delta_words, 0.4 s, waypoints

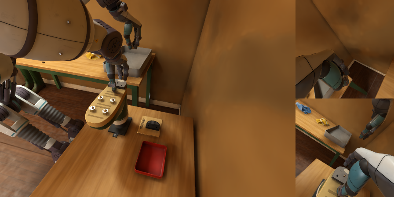R -119 346 535, -1 100 0, 22 0 97, 76, tips 21 10 154, 30 106 155, 6 106 154. L -68 244 735, 0 100 1, -64 1 -77, 7, tips 20 -42 153, 34 -67 154, 9 -71 154. Camera 632, 3 64 77, 100 -5 0

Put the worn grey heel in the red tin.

R down 6 ccw 1 open 1t500500500i500500500m500500500 L left 1 down 1 near 1 close 7t502485495i499508497m500507497
